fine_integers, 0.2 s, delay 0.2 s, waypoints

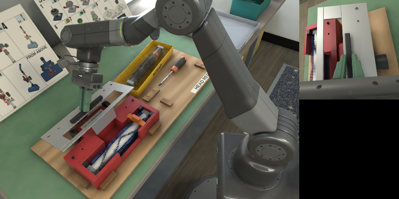R 641 -43 986, 4 62 -78, 86 -42 -29, 11. Base. Camera 306 434 1600, 15 -66 -74, -98 -19 -3
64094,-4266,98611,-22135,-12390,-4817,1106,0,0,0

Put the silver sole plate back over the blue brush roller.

56264,-454,100529,-22937,-14059,-6740,0,2,50,0
